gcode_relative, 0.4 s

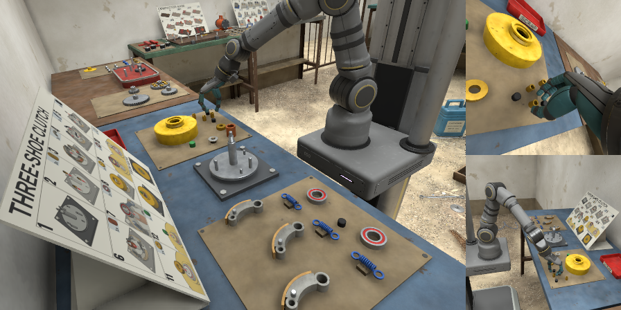R 370 -324 33, 0 0 -100, 79 -61 0, 22, tips 13 22 104, 20 56 105, 5 57 105. Base. Camera 731 495 405, -39 -75 -54, -86 51 -8

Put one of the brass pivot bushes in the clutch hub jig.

G91 G1 X-0.1 Y0.0 Z-8.8 A0.0 B0.0 C0.0 S22.0
